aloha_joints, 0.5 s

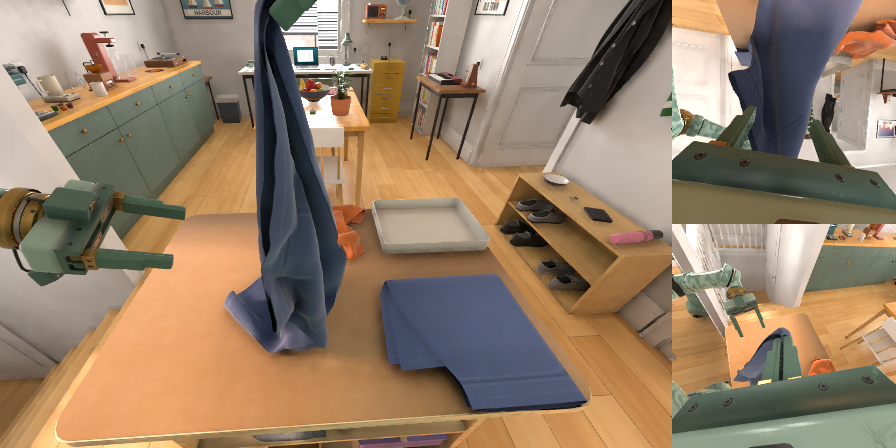R joints 124 26 -65 93 -98 81 -35, 486 26 527, 34 74 -58, 93 -16 34, 2. L joints 43 65 -18 115 145 -74 -36, 461 211 287, 20 -91 -37, 98 14 17, 76. Torso joints 277. Base. Head -3 38. Camera 177 -4 524, 78 -3 -62, -4 -100 0
[0.753, 1.136, -0.317, 2.004, 2.532, -1.299, -0.626, 0.69, 2.161, 0.462, -1.139, 1.621, -1.715, 1.414, -0.612, 0.02, 0.277, 0.000, 0.000, 0.000, -0.044, 0.672]

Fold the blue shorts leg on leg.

[0.753, 1.136, -0.317, 2.005, 2.531, -1.298, -0.626, 0.69, 2.161, 0.463, -1.137, 1.623, -1.715, 1.412, -0.610, 0.03, 0.277, 0.000, 0.000, 0.000, -0.044, 0.672]
